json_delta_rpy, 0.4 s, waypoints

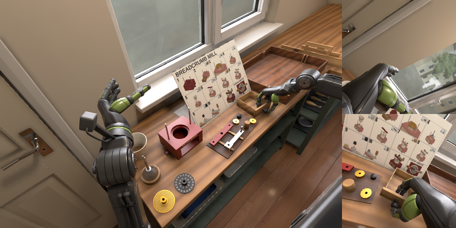R 459 -428 39, 0 21 -98, 100 -4 -1, 40, tips 15 19 125, 24 74 125, 6 75 125, -10 40 66, -21 39 59. L 529 145 416, 50 -86 14, -87 -49 10, 96, tips 15 12 123, 21 -106 124, 4 -106 125, -13 -107 122, -28 -104 102. Base. Camera 109 237 682, 66 -31 -69, -54 -83 -13

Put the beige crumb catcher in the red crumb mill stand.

{"right": {"position": {"x": -0.6, "y": 1.6, "z": -7.9}, "rotation": {"roll": 0.0, "pitch": -0.1, "yaw": 0.0}, "grip": 0.15, "thumb": {"thumb_x": 1.4, "thumb_y": 18.0, "thumb_z": -4.1}, "index": {"index_x": -0.8, "index_y": -8.6, "index_z": -1.2}, "middle": {"middle_x": 0.1, "middle_y": -8.8, "middle_z": -2.2}, "ring": {"ring_x": 0.0, "ring_y": 0.5, "ring_z": -2.5}, "little": {"little_x": 0.0, "little_y": 0.0, "little_z": -2.5}}, "left": {"position": {"x": -0.1, "y": 0.1, "z": 0.1}, "rotation": {"roll": -0.1, "pitch": -0.1, "yaw": 0.0}}}
